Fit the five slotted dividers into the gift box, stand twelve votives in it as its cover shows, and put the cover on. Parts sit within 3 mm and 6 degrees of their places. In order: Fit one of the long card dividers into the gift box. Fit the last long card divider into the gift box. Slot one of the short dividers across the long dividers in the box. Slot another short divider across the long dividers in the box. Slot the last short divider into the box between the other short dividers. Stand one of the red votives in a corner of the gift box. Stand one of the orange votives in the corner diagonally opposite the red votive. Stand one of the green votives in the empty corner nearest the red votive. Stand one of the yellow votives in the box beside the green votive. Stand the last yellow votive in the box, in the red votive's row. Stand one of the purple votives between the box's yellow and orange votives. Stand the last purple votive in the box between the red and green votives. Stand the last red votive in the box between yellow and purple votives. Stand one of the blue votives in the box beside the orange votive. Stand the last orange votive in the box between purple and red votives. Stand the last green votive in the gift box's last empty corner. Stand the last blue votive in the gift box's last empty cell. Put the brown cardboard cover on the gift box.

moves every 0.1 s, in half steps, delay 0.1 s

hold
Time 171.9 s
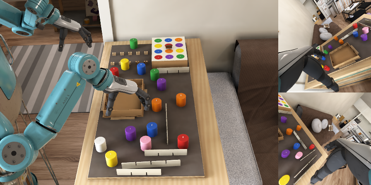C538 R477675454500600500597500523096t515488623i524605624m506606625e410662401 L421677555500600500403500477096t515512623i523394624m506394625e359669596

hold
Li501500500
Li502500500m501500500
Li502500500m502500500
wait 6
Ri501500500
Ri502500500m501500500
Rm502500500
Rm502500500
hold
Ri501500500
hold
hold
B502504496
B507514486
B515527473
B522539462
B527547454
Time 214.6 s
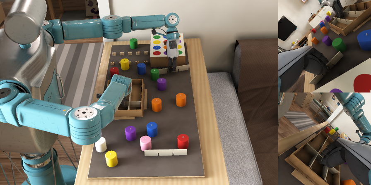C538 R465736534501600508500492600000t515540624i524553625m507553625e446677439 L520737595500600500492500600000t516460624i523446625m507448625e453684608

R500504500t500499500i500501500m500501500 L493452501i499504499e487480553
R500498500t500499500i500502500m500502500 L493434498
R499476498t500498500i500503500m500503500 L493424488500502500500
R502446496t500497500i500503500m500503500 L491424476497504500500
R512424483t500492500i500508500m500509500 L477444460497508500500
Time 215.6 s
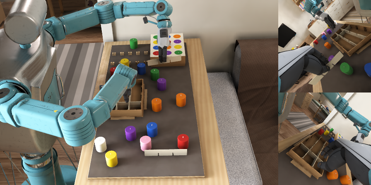C538 R474719519501600506502494600025t515527625i524567625m507567625e440672429 L506715580502600498501502600000t516460624i523446626m507448625e443677632

R559498402496502501500e481510471 L420502454496508501500
R557500403e484506477 L419502459496508501500
R558502404497504500500e485502482 L417504463496508501500t499491497m499505498
R558502404496504498500 L415506464497506500500
R557504403494504499500 L417510465497506500500
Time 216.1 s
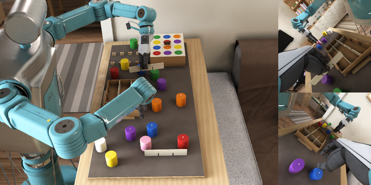C538 R489718493500600504505496600026t515526625i524567625m507567625e436674423 L485715568502600495508505600000t515460624i523446626m506448626e436678642

R558508404 L419514468497506500500e478502524
R558514407496502501500 L424526472496506501500e480504519
R554522411 L435536478497506500500
R538532437496504498500 L459538488498504501500
R523538462 L482536497
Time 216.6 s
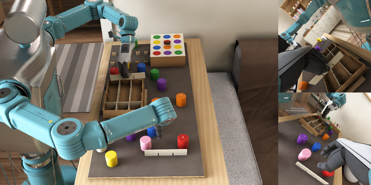C538 R504722469500600502507498600026t515526625i524567625m507567625e438677426 L465722561503600493513506599000t515460624i523446626m506448626e431680647

R513524484497502500500 L497522500
L500508500500502500500
hold
hold
R500532500t500504500i500497500m499497500 L500506500497500500500
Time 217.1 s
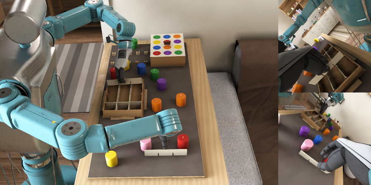C538 R506726465500600500508500600026t515526625i524567625m507567625e439679427 L464725560502600493514507599000t515460624i523446626m506448626e431681647

R500562500t500506500i500495500m499494500 L498514501
R500562500t500506500i500495500 L498520501499500498500
R498538501t500505500i500495500m500494500 L498518501
R498518501t500505500i500495500m500495500 L497512500
Rt500505500i500495500m500494500 L497508500
